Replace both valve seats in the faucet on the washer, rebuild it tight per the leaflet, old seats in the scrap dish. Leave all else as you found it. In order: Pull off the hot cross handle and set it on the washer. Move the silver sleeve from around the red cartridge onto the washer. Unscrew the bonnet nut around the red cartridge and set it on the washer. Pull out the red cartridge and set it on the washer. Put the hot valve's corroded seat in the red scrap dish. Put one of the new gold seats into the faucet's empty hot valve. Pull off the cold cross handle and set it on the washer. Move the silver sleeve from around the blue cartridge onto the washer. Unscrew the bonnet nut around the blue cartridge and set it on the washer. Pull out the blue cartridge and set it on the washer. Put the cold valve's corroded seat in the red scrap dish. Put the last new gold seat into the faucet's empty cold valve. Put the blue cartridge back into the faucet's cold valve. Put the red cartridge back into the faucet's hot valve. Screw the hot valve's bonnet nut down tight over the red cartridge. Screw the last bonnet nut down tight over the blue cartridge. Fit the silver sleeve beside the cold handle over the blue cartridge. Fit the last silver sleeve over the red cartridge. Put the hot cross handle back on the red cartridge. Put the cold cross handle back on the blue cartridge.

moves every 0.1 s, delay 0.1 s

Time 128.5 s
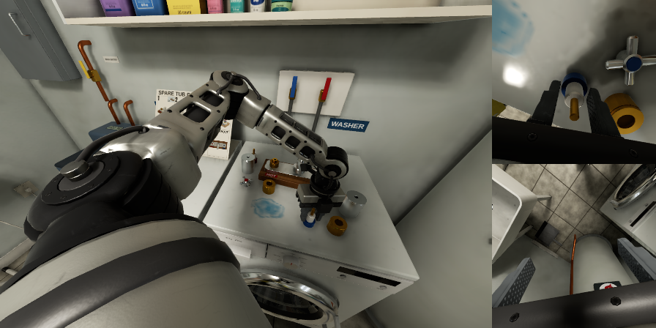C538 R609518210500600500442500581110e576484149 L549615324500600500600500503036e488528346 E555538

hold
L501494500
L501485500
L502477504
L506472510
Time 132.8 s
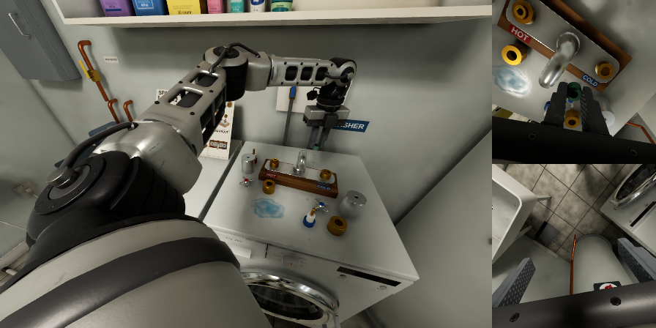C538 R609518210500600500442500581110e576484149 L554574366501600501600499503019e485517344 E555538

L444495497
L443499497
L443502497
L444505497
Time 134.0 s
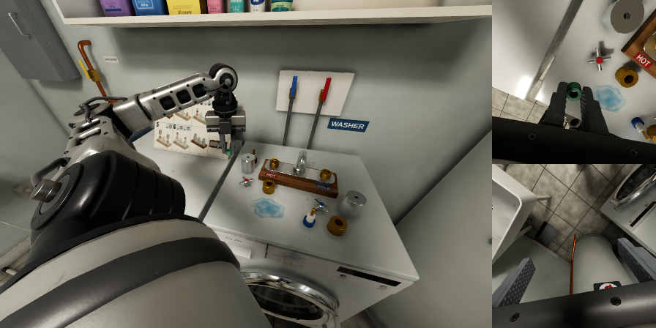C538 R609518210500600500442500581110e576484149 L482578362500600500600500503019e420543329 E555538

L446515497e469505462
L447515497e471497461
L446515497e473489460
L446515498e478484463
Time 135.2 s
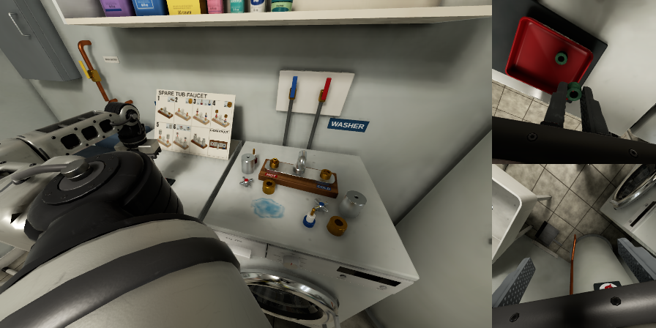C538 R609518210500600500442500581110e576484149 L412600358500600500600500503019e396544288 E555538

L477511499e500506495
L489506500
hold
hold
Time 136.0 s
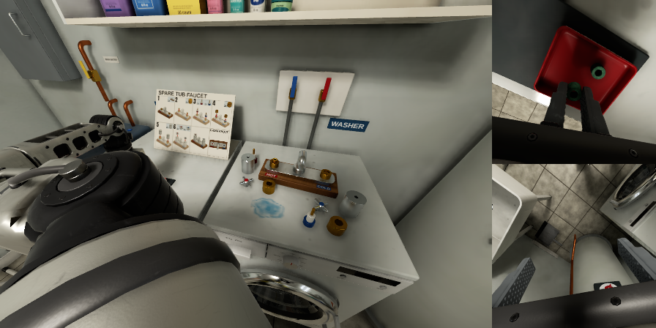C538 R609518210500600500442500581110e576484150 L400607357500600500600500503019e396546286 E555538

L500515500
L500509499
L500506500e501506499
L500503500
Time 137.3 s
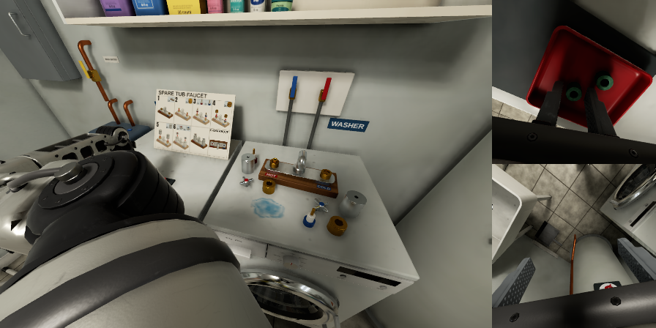C538 R609518210500600500442500581110e576484149 L400615357500600500600500503030e397549286 E555538

L487489506
L477490512
L467492517
L460493519500500500505e506500522
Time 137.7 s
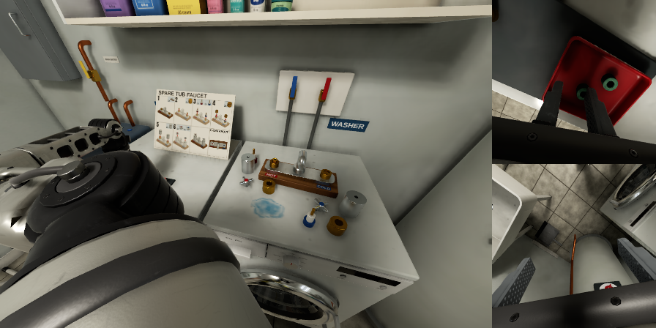C538 R609518210500600500442500581110e576484150 L394610360500600500600500503030e397546288 E555538

L458494520
L460496520
L464498518
L469500515
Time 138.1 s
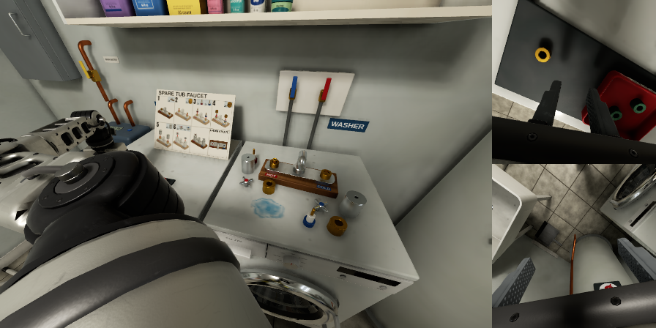C538 R609518210500600500442500581110e576484149 L377608368501600500600499503035e400546301 E555538

L478502511
L486503507
L493502504
hold
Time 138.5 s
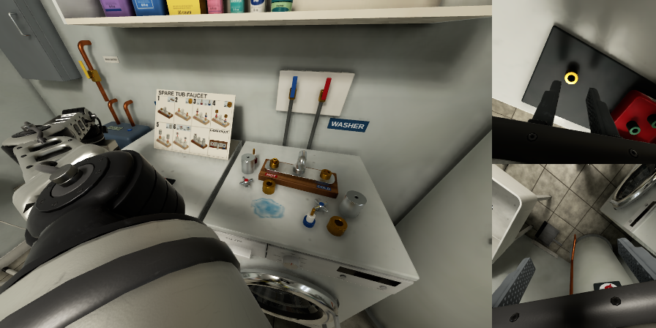C538 R609518210500600500442500581110e576484149 L366608373500600500600500503035e407545314 E555538

hold
hold
hold
L499511501
L499521502
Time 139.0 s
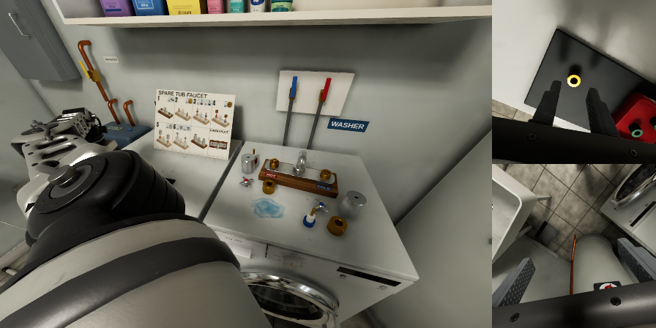C538 R609518210500600500442500581110e576484149 L366608374500600500600500503035e408545316 E555538

L500520502
L500513501
hold
hold
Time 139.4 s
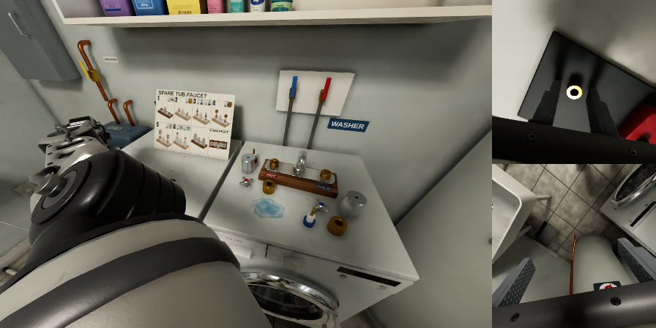C538 R609518210500600500442500581110e576484149 L366616374500600500600500503035e413549321 E555538

L500500500
L500501500500500500465
hold
hold
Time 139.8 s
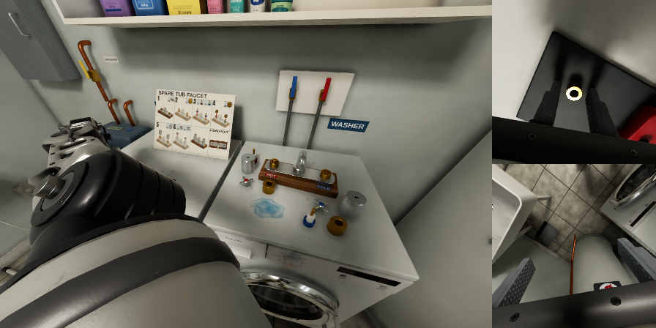C538 R609518210500600500442500581110e576484149 L366617374500600500600500503020e413549321 E555538

hold
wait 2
L500492500
L501486500
L509486500
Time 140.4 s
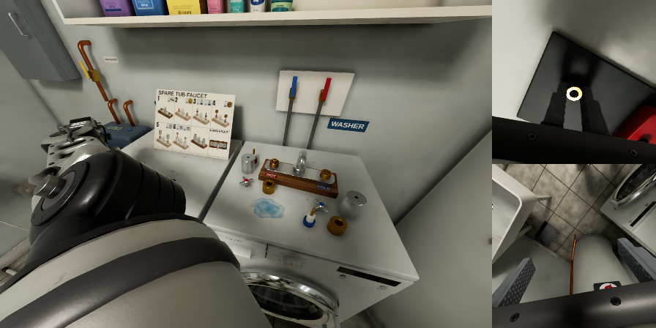C538 R609518210500600500442500581110e576484149 L366616374500600500600500503019e412548320 E555538

L518487500
L524486499
L535483498
L546481498e487495475
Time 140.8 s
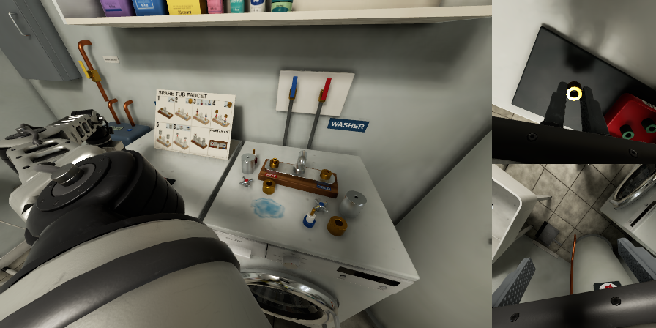C538 R609518210500600500442500581110e576484149 L372609374499600500600501503019e405545310 E555538

L550481498
L551482498
L552482498
L553483498e499497498
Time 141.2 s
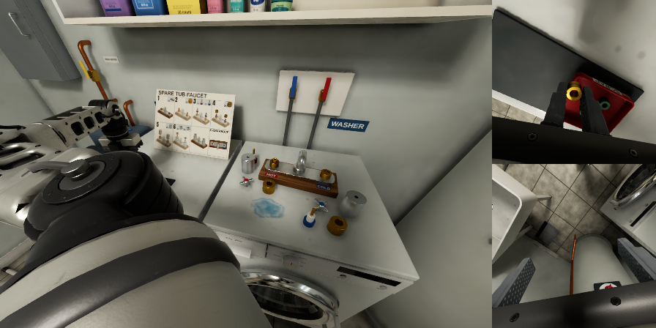C538 R609518210500600500442500581110e576484150 L390601373499600500600501503019e400542301 E555538

L553484498e501500502
L553484499e503500507
L553484500e505497512
L553485499e506492515
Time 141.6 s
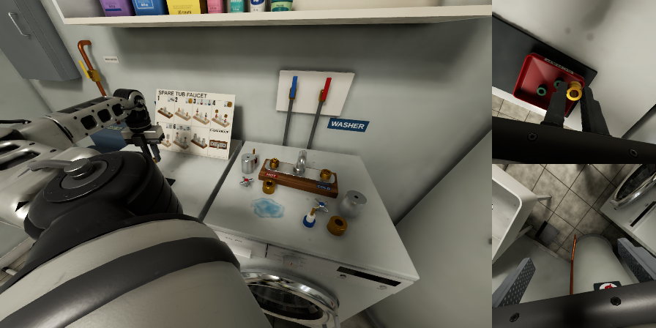C538 R609518210500600500442500581110e576484150 L413594372499600500600501503019e400540302 E555538

L553485498e508492518
L553486498e510496520
L553486499e512498522
L553487499e516499526
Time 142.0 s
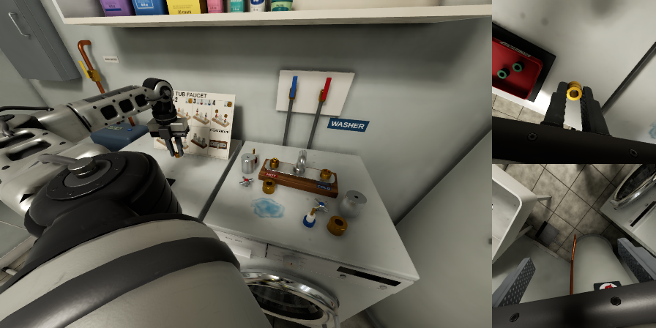C538 R609518210500600500442500581110e576484150 L439586372499600500600501503019e404538309 E555538

L553487498
L553487498
L553488498
L553489498
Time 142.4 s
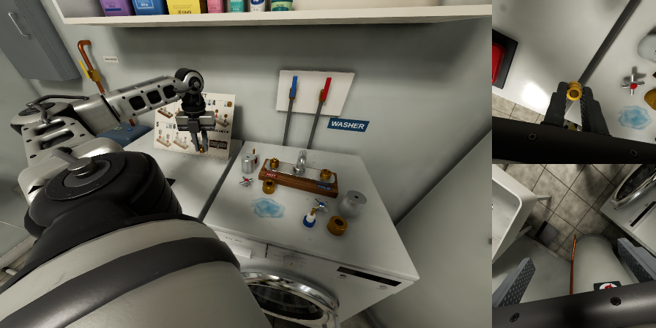C538 R609518210500600500442500581110e576484150 L463580371500600500600500503019e412536321 E555538

L553490499
L553491499
L553491498
L554492498
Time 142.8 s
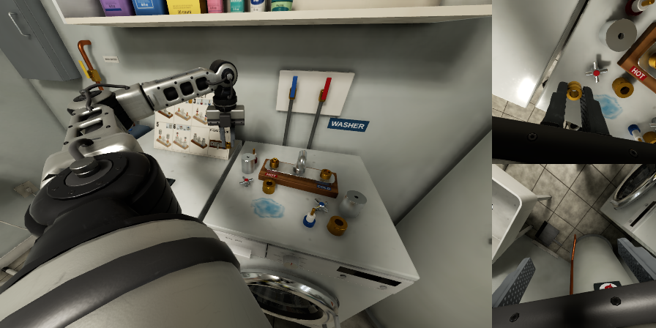C538 R609518210500600500442500581110e576484150 L487576370500600500600500503019e426534334 E555538

L554493498e543493521
L554494498e544491517
L554495499e547490515
L554496499
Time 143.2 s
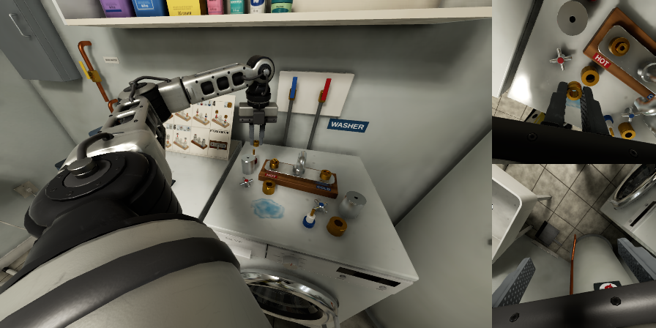C538 R609519210500600500442500581110e576484149 L511573369500600500600500503019e445532344 E555538

L554498498
L554501498500499500500
L554503498
L554505498
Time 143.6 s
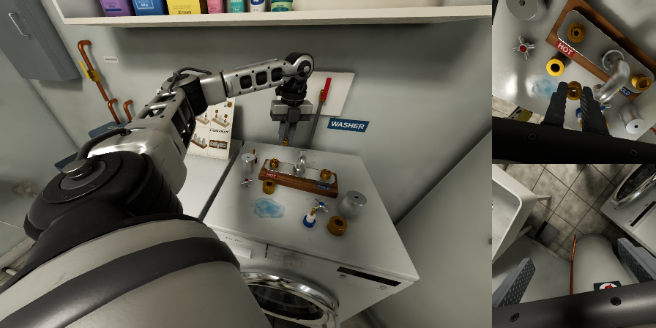C538 R609518210500600500442500581110e576484149 L532572369500600499600500503019e467529348 E555538

L553509498501500499500
L552514499
L549522499
L544529499
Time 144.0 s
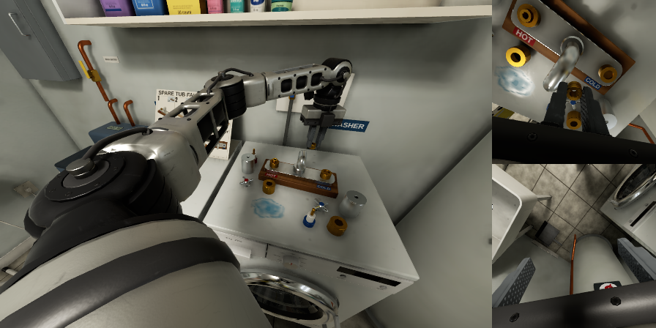C538 R609518210500600500442500581110e576484149 L558576368500600499600500504019e491529345 E555538

L536537500
L526542500
L514537501
L505527501
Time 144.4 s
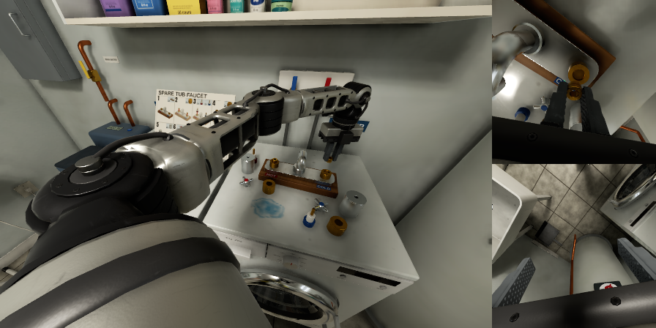C538 R609518210500600500442500581110e576484149 L573589367500600499600500504019e509536336 E555538

L501514501
hold
hold
L499501500
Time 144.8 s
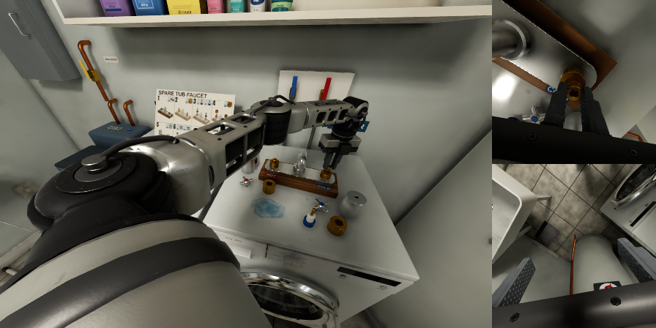C538 R609518210500600500442500581110e576484149 L576598367500600500600500504019e512539334 E555538

L499505500
L500509500
L500509500
L500507500
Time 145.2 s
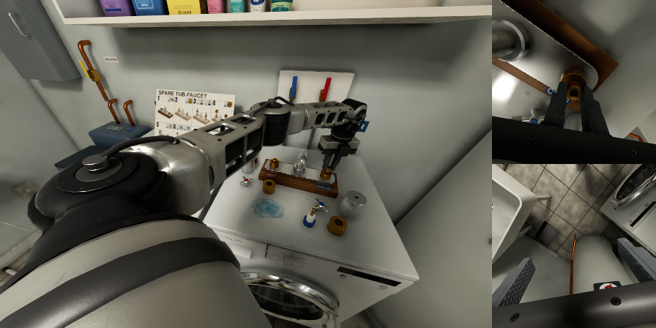C538 R609518210500600500442500581110e576484149 L576600367500600500600500504019e512540335 E555538

L500505500
L500506500
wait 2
L500502500
L500499500
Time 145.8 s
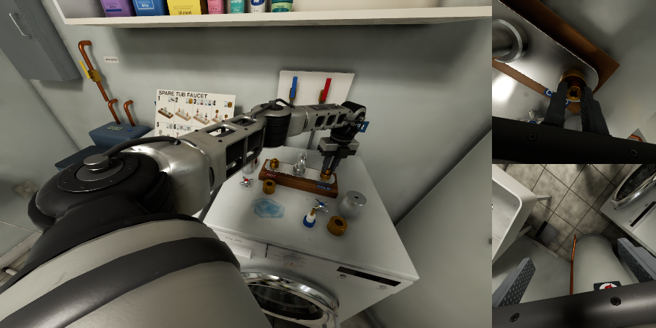C538 R609518210500600500442500581110e576484150 L576602367500600500600500504019e512541335 E555538

L500502500
L500505500
L500506500
hold
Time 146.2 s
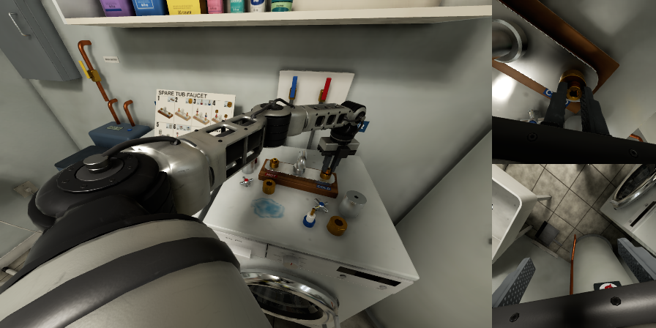C538 R609518210500600500442500581110e576484150 L576601367500600500600500504019e512541334 E555538

hold
L499504500
L499502500
hold
hold
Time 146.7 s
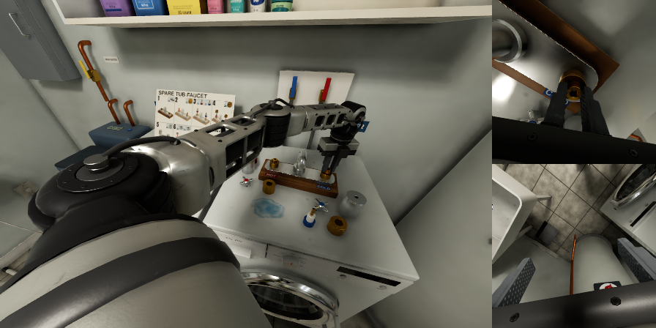C538 R609518210500600500442500581110e576484150 L576601367500600500600500504019e512541335 E555538

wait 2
L500503500
hold
L499503500
hold
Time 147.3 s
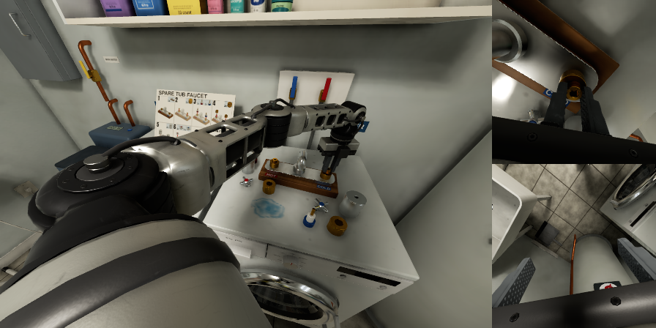C538 R609518210500600500442500581110e576484150 L576601367500600500600500504019e512541334 E555538

L500504499
L499504499
L498503500
L498503501
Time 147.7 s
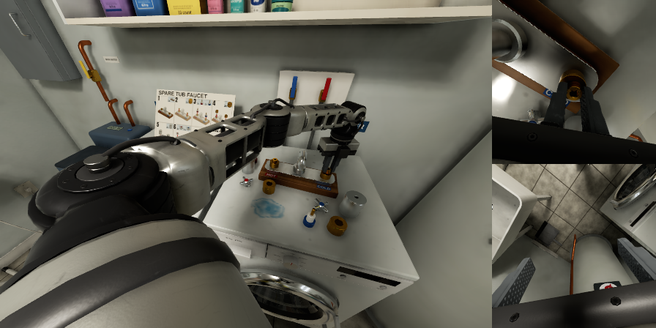C538 R609518210500600500442500581110e576484150 L576601367501600500600499504019e512541335 E555538

L499504501
L500504501
L501503501
hold
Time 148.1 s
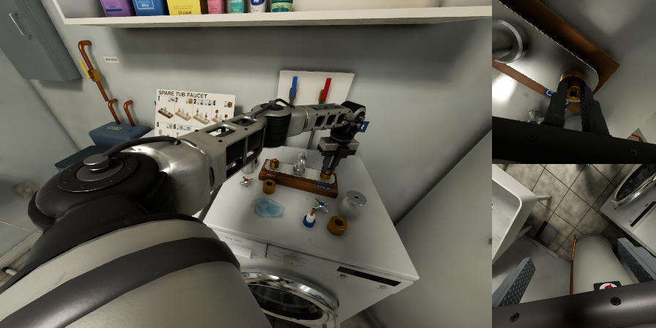C538 R609518210500600500442500581110e576484150 L576601368500600500600500504019e512541335 E555538

L502504500
hold
L501503499
L500503497
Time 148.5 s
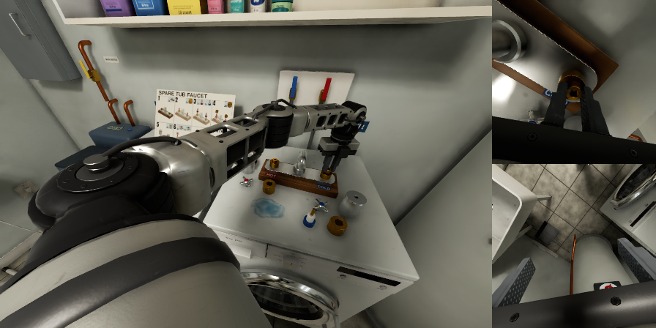C538 R609518210500600500442500581110e576484150 L576601368500600500600500504019e513541334 E555538

hold
L498503498
hold
L497504500
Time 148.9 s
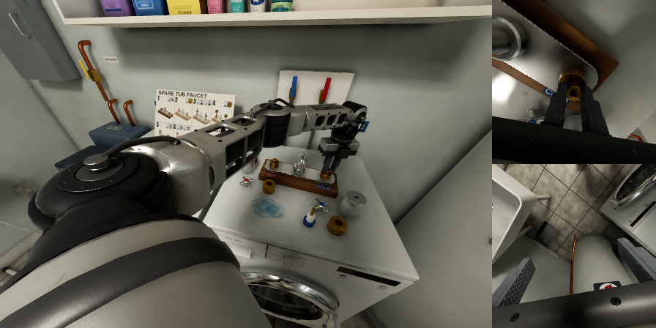C538 R609518210500600500442500581110e576484150 L576601367500600500600500504019e512541335 E555538

L497503501
L496504502
hold
L500501501
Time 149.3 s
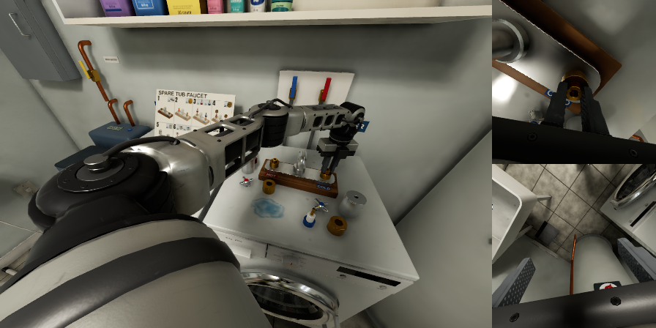C538 R609518210500600500442500581110e576484149 L575602367500600500600500504019e511541335 E555538

L500500501
L500501501
L500503500
L500503500
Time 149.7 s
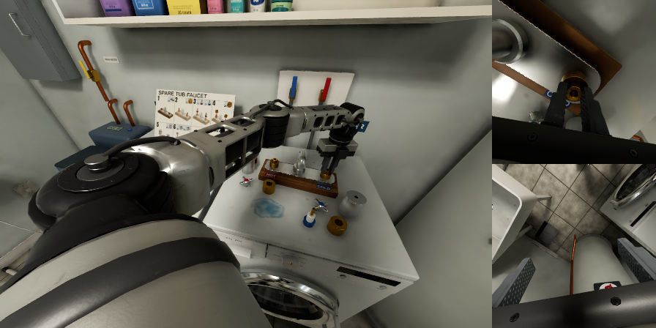C538 R609518210500600500442500581110e576484150 L575603367500600500600500504019e511542335 E555538

L500504500
L500505500
hold
L500505500499500501500
L500504500
hold
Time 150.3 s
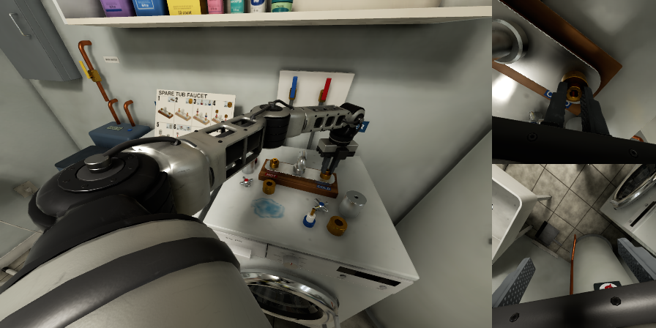C538 R609518210500600500442500581110e576484150 L575603367500600500600500504019e512542334 E555538

hold
L500503500
L500503499
hold
L499503499
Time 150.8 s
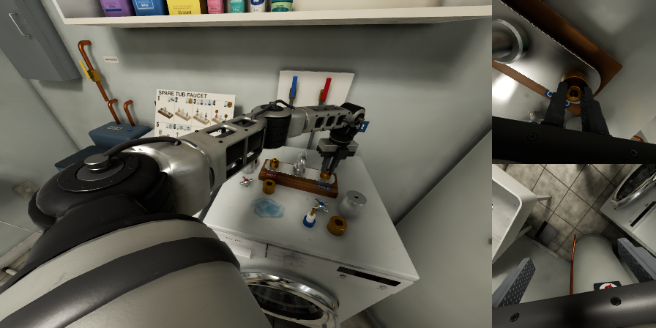C538 R609518210500600500442500581110e576484150 L575603367499600500600501504019e512542334 E555538

L498503500
L499503501
L500503501
hold
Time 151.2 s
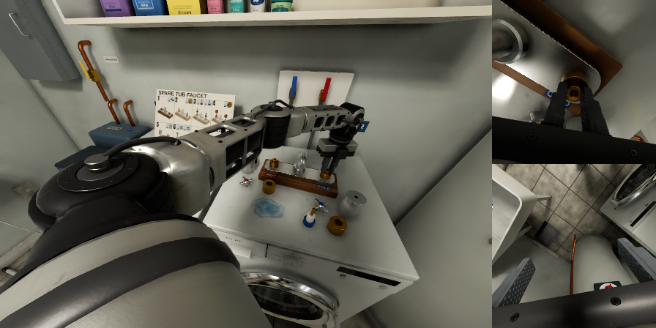C538 R609518210500600500442500581110e576484150 L575603367500600499600500504019e512542335 E555538

hold
L501504501
hold
L501503500
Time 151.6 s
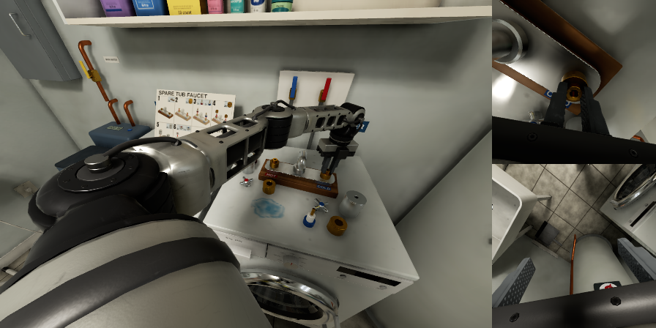C538 R609518210500600500442500581110e576484150 L576603367499600499600501504019e513542334 E555538

L501503499
hold
L500503498
L500503497
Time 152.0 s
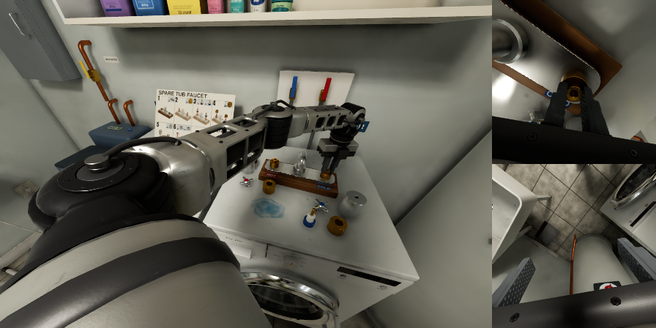C538 R609518210500600500442500581110e576484150 L576603367499600500600501504019e513542334 E555538

L499503498
L498503498
L497503499
hold
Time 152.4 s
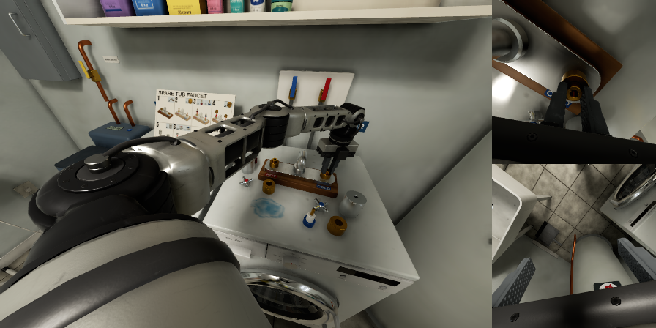C538 R609518210500600500442500581110e576484150 L575603367500600500600500504019e511542335 E555538

L497503500
L496504501
hold
L496504502
L496504503
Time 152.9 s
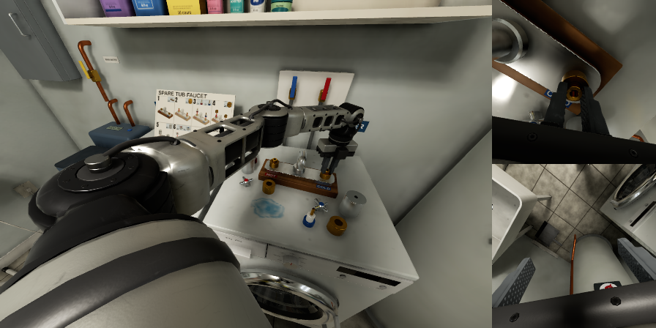C538 R609518210500600500442500581110e576484150 L575603367500600500600500504019e510542335 E555538

L496504504
L497504505
hold
L497504505
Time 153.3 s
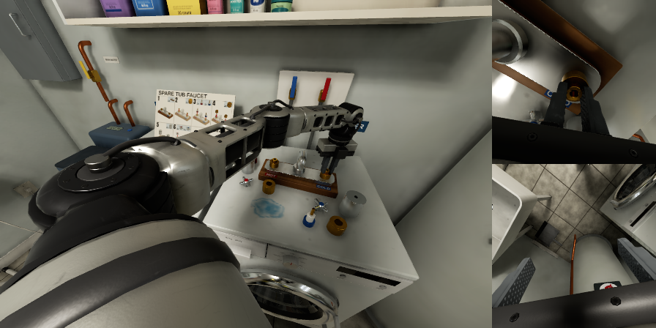C538 R609518210500600500442500581110e576484150 L575603367500600498600500504019e512542335 E555538

L498504505
L498504504
L499503502501499501500
L499503501
